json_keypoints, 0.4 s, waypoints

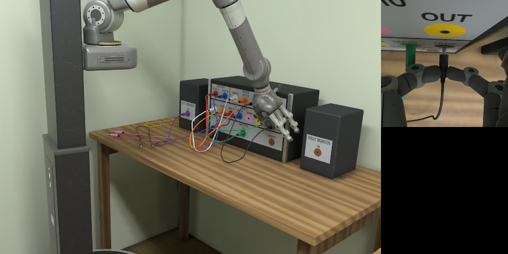R 676 -249 152, 44 10 -89, 21 -98 0, 7, tips 0 -18 158, 30 94 177, 0 12 161, -30 106 172. Camera -419 -1528 599, 47 84 -27, 88 -48 3
{"arm": {"points": [623.7, -260.5, 258.9, 673.4, -235.6, 151.7, 679.1, -262.0, 151.6], "thumb": [0.0, -17.9, 157.6], "index": [30.3, 94.2, 176.6], "middle": [0.0, 12.5, 160.7], "ring": [-30.3, 106.1, 171.6]}}

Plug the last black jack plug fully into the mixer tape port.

{"arm": {"points": [624.5, -260.3, 259.2, 673.8, -232.8, 152.1, 680.5, -264.3, 152.0], "thumb": [0.0, -20.9, 157.6], "index": [30.3, 94.1, 176.7], "middle": [0.0, 14.5, 160.8], "ring": [-30.3, 105.8, 172.6]}}
